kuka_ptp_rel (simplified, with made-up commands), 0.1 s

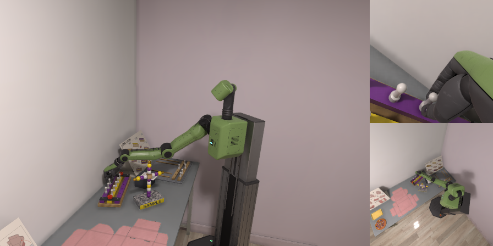R joints 44 19 45 -56 23, 688 -392 69, 0 0 -100, 85 -53 0, 1, tips 15 34 125, 16 58 126, 6 44 74, -10 40 66. Torso joints 736. Base. Camera 879 1064 895, -44 -86 -26, -90 44 6

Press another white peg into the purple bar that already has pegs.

PTP_REL {A1 -0.06, A2 0.01, A3 0.13, A4 -0.06, A5 0.02}
GRIP(0.5)
SET_index({index_x 0.1, index_y -0.9, index_z 0.0})
